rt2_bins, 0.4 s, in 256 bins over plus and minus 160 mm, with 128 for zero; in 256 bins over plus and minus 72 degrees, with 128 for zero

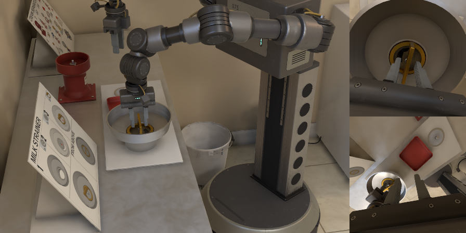R 572 -171 285, 0 0 -100, -81 -58 0, 32. L 621 14 91, -1 0 -100, 89 -46 0, 32. Base. Camera 1366 1264 1006, -49 -69 -53, -81 59 -2

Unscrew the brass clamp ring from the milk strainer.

0 128 128 128 128 128 128 182 128 128 127 128 128 128 255 128 128 128
